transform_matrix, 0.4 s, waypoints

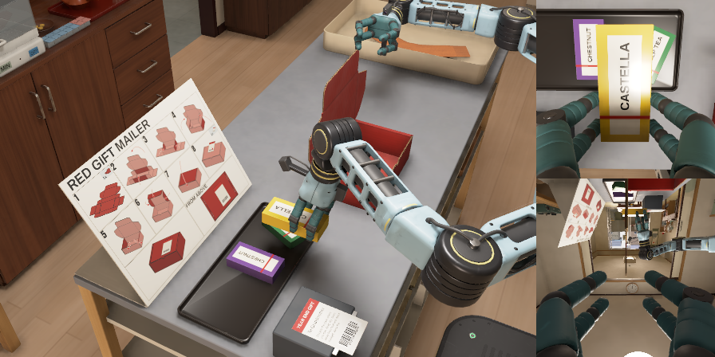R 588 -186 1106, 1 100 0, -100 1 0, 42, tips 18 -29 131, 19 29 131, -19 29 131, -19 -29 131. L 512 323 959, 19 1 -98, 0 -100 -1, 50, tips 19 32 131, 19 -34 131, -19 -34 131, -19 33 131. Base. Camera 186 1087 1764, 37 -67 -64, -88 -47 -1
right matrix: -0.003 -1.000 0.006 0.588 -0.002 0.006 1.000 -0.186 -1.000 0.003 -0.002 1.106; gripper: 0.042; thumb: 0.018 -0.029 0.131; index: 0.019 0.029 0.131; middle: -0.019 0.029 0.131; ring: -0.019 -0.029 0.131
left matrix: 0.981 -0.001 0.194 0.512 -0.003 -1.000 0.010 0.323 0.194 -0.010 -0.981 0.959; gripper: 0.050; thumb: 0.019 0.032 0.131; index: 0.019 -0.034 0.131; middle: -0.019 -0.034 0.131; ring: -0.019 0.033 0.131
base: 0.000 0.000 0.000

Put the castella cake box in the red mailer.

right matrix: -0.005 -1.000 0.006 0.588 -0.004 0.006 1.000 -0.187 -1.000 0.005 -0.004 1.105; gripper: 0.043
left matrix: 0.982 -0.004 0.187 0.477 -0.004 -1.000 -0.001 0.146 0.187 0.000 -0.982 0.960; gripper: 0.035; thumb: 0.019 0.017 0.128; index: 0.019 -0.011 0.125; middle: -0.019 -0.009 0.125; ring: -0.019 0.010 0.125
